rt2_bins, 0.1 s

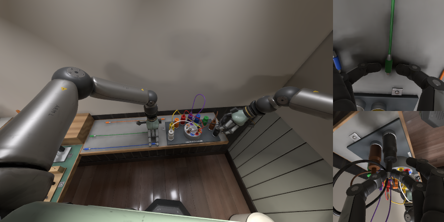R 564 -278 977, 14 52 -84, -97 24 -1, 5, tips 0 -11 144, 23 41 147, 0 11 147, -23 41 147. L 558 127 850, 0 0 -100, 99 15 0, 24, tips 0 22 129, 23 -103 129, 0 -20 130, -23 -102 130. Base. Camera 134 6 1511, 69 6 -72, 8 -100 0

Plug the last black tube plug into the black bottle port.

0 128 128 128 128 128 128 255 128 130 127 128 128 128 128 128 128 128 128 128 128 128 128 128 128 128 205 128 128 128 128 128 128 128 127 129 128 128 128 128 128 128
